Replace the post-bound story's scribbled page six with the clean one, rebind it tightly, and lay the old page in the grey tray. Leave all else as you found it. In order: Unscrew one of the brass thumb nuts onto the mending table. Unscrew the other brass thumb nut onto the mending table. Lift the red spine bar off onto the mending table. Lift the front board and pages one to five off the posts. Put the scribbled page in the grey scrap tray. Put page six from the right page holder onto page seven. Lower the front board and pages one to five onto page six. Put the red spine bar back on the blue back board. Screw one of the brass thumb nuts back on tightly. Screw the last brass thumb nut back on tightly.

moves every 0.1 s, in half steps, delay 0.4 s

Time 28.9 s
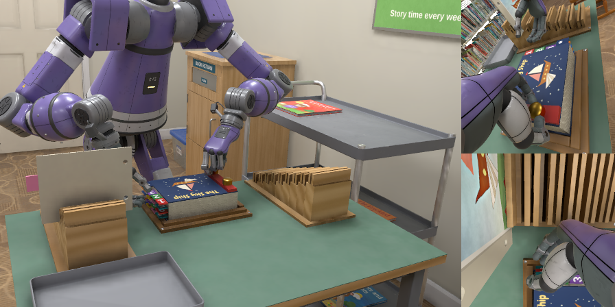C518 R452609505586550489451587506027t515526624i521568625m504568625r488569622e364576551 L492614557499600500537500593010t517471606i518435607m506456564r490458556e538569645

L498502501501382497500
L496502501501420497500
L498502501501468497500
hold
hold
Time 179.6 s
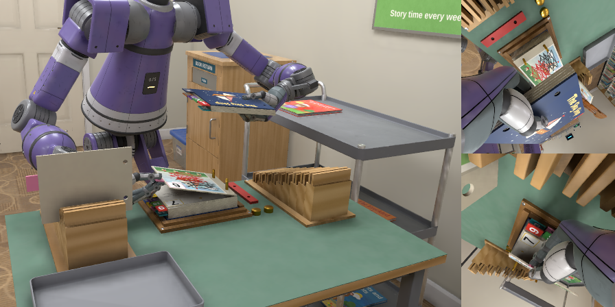C518 R459608523591477535521597509001t515537625i521553626m504554625r487552623e368584567 L512565568418471450524404515012t516465624i521438625m504438624r488440622e538561669

R504494499
R503494503
R503494507
R500496511
R497496508
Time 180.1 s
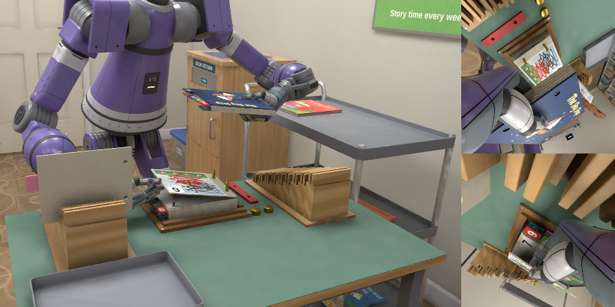C518 R459610523591477535521597509000t516538625i521553626m504554625r488551623e369584567 L512565568418471450525404515012t516465624i521438625m504438625r488440622e538561669

R496494506
R494494502 Lm501507497
R497494497
R500494496
R503494497 Lm500507497
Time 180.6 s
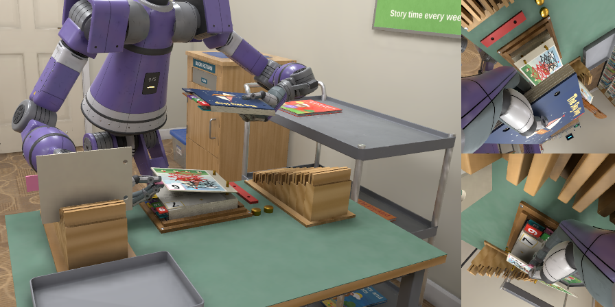C518 R459609523591477535521597509000t516538625i521553626m504553625r488550623e368584567 L512565568418471450524404515012t516465624i521438625m504438625r488440622e538561669

R504494500
R504494505
R503496507i499485493m501494496r500499499
R499496507
R493496505
